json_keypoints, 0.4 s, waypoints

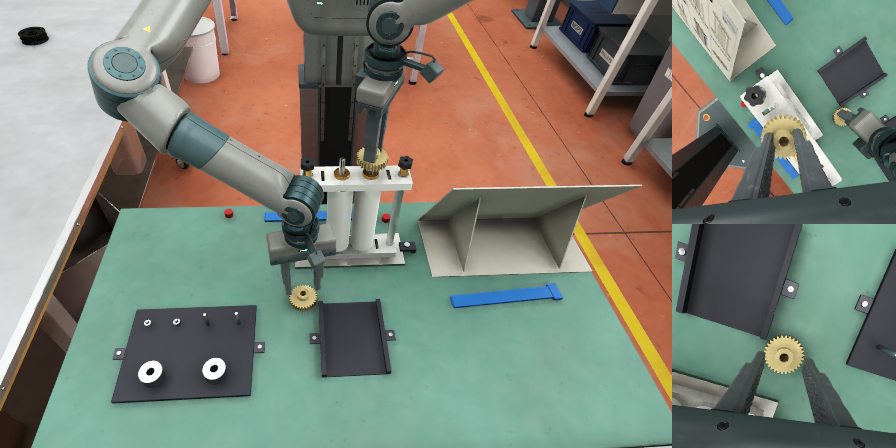R 582 -119 818, 0 0 -100, 17 -98 0, 52. L 446 27 1077, 0 0 -100, 89 -46 0, 26. Base. Camera 1111 -111 1602, -67 7 -74, 7 100 4
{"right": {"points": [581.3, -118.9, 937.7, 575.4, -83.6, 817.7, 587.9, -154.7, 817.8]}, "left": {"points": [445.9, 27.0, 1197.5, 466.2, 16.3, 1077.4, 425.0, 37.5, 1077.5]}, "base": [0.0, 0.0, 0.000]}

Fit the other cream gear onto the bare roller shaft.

{"right": {"points": [582.8, -118.6, 912.8, 575.8, -83.1, 792.8, 588.2, -154.2, 792.7]}, "left": {"points": [445.5, 26.2, 1173.2, 454.1, 21.6, 1053.2, 436.3, 30.8, 1053.2]}}
